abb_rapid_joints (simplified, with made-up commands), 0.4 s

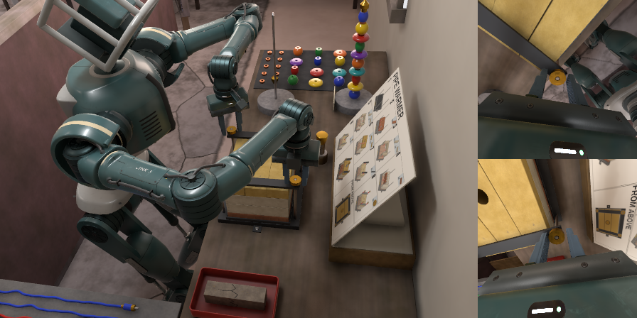R joints 96 24 -91 86 -85 92 154, 501 -84 159, 0 1 -100, 100 -4 0, 34. L joints 97 39 -87 134 -82 91 -147, 293 105 157, 1 -1 -100, -89 -46 0, 37. Torso joints 367. Base. Camera 572 -861 955, -20 71 -68, 98 19 -9
T_ROB_R: MoveAbsJ [95.7,24.5,-90.8,85.7,-84.9,91.5,153.6], v10, fine, tool0;
T_ROB_R: g_MoveTo 34.0;
T_ROB_L: MoveAbsJ [96.6,38.7,-87.4,134.4,-82.0,90.7,-146.8], v10, fine, tool0;
T_ROB_L: g_MoveTo 37.4;
Set_torso [366.7];
Set_base [0.0,0.0,0.0];

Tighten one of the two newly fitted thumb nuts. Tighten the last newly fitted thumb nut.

T_ROB_R: MoveAbsJ [96.0,24.3,-91.1,85.1,-84.3,91.5,149.0], v10, fine, tool0;
T_ROB_R: g_MoveTo 38.0;
T_ROB_L: MoveAbsJ [97.4,38.4,-88.0,134.4,-81.8,90.6,-141.9], v10, fine, tool0;
T_ROB_L: g_MoveTo 43.9;
Set_base [-0.1,0.1,0.0];
